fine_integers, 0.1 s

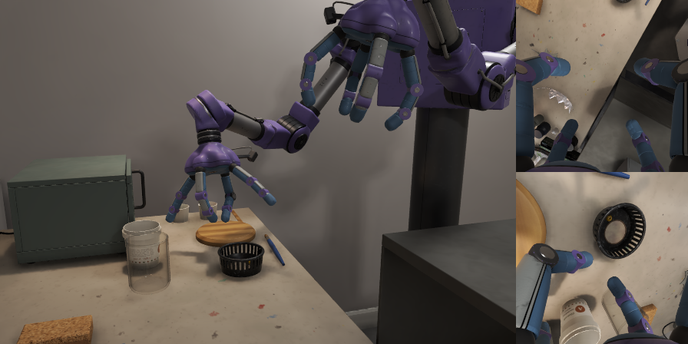R 641 -369 112, 22 30 -93, 96 12 27, 36, tips 0 -31 177, 144 0 159, 0 25 176, -144 0 159. L 732 -2 390, 16 -24 -96, -87 -50 -2, 122, tips 0 71 179, 70 0 179, 0 -70 179, -70 0 179. Camera 1424 273 440, -81 -54 -21, -56 83 -1
64109,-36869,11172,-19812,-23324,-5944,3616,0,-3093,17720,14366,-1,15915,-1,2483,17627,-14358,-2,15917,73200,-231,38972,25849,-15008,3903,12153,0,7105,17903,7008,-1,17906,-1,-7008,17906,-7008,0,17906

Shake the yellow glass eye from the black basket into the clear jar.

66947,-34062,10007,-20903,-22622,-3969,4401,0,-3204,17866,14617,-1,15688,-2,3155,17887,-14570,-1,15684,73200,-230,38961,25826,-15002,3910,12176,0,7069,17829,7050,-1,17909,-1,-7050,17909,-7049,0,17909
